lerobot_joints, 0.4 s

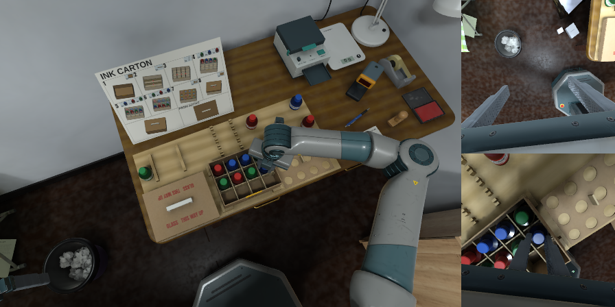R joints 79 59 -82 116 -96 91 108, 529 -328 79, 0 0 -100, -78 -62 0, 28. L joints 106 65 -81 112 106 -109 50, 498 392 300, 0 0 -100, 0 -100 0, 128. Torso joints 599. Base. Camera 358 -89 993, 28 -16 -95, -48 -88 1
{"right_j1.pos": 79.0, "right_j2.pos": 59.1, "right_j3.pos": -82.0, "right_j4.pos": 116.2, "right_j5.pos": -95.7, "right_j6.pos": 91.3, "right_j7.pos": 108.0, "right_grip.pos": 22, "left_j1.pos": 106.2, "left_j2.pos": 65.2, "left_j3.pos": -81.0, "left_j4.pos": 112.5, "left_j5.pos": 105.9, "left_j6.pos": -109.0, "left_j7.pos": 50.4, "left_grip.pos": 100, "t1.pos": 598.6, "forward.pos": 0.0, "left.pos": 0.0, "turn_left.pos": 0.0}

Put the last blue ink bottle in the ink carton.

{"right_j1.pos": 82.5, "right_j2.pos": 60.9, "right_j3.pos": -80.4, "right_j4.pos": 107.9, "right_j5.pos": -92.6, "right_j6.pos": 94.0, "right_j7.pos": 98.0, "right_grip.pos": 26, "left_j1.pos": 105.9, "left_j2.pos": 65.3, "left_j3.pos": -81.1, "left_j4.pos": 112.8, "left_j5.pos": 105.7, "left_j6.pos": -108.7, "left_j7.pos": 50.5, "left_grip.pos": 100, "t1.pos": 602.2, "forward.pos": 0.0, "left.pos": 0.2, "turn_left.pos": 0.1}
